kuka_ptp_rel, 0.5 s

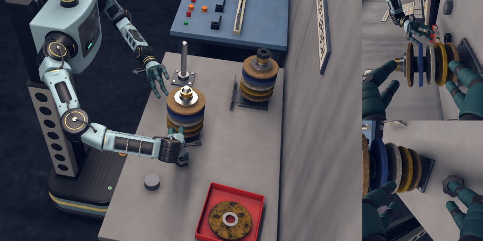R joints 57 56 -60 64 -58 81 -109, 533 -287 130, 2 75 -67, 29 -64 -71, 80, tips 19 -48 131, 19 48 131, -19 48 131, -19 -47 131. L joints 0 38 -44 123 48 -7 -22, 408 -29 156, 56 -83 -6, -3 5 -100, 79, tips 19 48 131, 19 -47 131, -19 -47 131, -19 48 131. Torso joints 694. Base. Camera 702 -1256 1291, -12 68 -73, 98 19 2

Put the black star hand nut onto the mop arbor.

R: PTP_REL {A1 6.22, A2 -3.03, A3 -6.46, A4 4.36, A5 -16.68, A6 1.06, A7 0.17}
L: GRIP(79.6)
